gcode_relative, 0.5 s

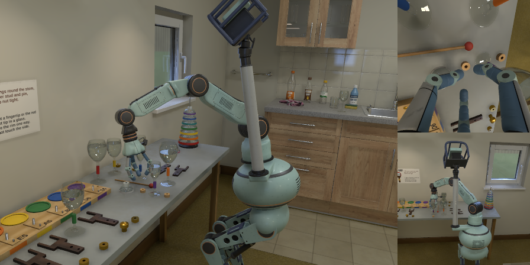R 349 443 77, -26 -3 -96, -79 58 20, 37, tips 0 -8 146, 25 14 147, -37 22 147. Base. Camera -361 1622 611, 34 -91 -24, -93 -36 4

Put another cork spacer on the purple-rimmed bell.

G91 G1 X-1.3 Y0.0 Z-5.2 A-0.4 B0.1 C0.6 S37.1
